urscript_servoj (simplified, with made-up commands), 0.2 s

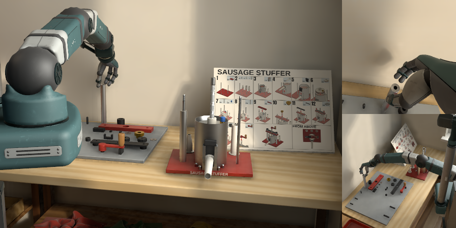R joints -74 70 38 30 34, 253 801 1033, -28 25 -93, 67 74 0, 39, tips 15 20 124, 24 74 125, 7 74 125. Torso joints 730. Base. Camera 149 -1077 1391, 19 95 -25, 98 -19 1
servoj([-1.2955, 1.2238, 0.6565, 0.5270, 0.5962])
rq_move(150)
set_thumb([0.015, 0.020, 0.124])
set_index([0.024, 0.074, 0.125])
set_middle([0.007, 0.074, 0.125])
set_torso([0.730])
set_base([0.000, 0.000, 0.0000])

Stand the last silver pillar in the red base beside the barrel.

servoj([-1.2959, 1.2371, 0.6644, 0.5046, 0.5968])
set_thumb([0.015, 0.019, 0.124])
set_base([0.000, 0.000, 0.0003])
